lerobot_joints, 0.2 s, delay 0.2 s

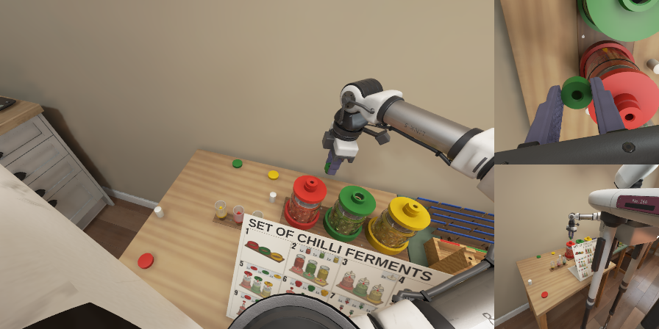R joints 47 107 -92 104 -74 84 -58, 734 49 211, 1 0 -100, -92 -40 -1, 29. Torso joints 678. Base. Camera 239 41 670, 59 35 -73, 51 -86 0
{"j1.pos": 47.1, "j2.pos": 106.8, "j3.pos": -91.9, "j4.pos": 103.8, "j5.pos": -74.4, "j6.pos": 83.7, "j7.pos": -57.8, "grip.pos": 27, "t1.pos": 677.6, "forward.pos": 0.0, "left.pos": 0.0, "turn_left.pos": 0.0}

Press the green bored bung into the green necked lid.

{"j1.pos": 61.4, "j2.pos": 107.5, "j3.pos": -88.7, "j4.pos": 110.1, "j5.pos": -73.3, "j6.pos": 85.0, "j7.pos": -65.2, "grip.pos": 0, "t1.pos": 677.6, "forward.pos": -0.2, "left.pos": -0.1, "turn_left.pos": 0.0}
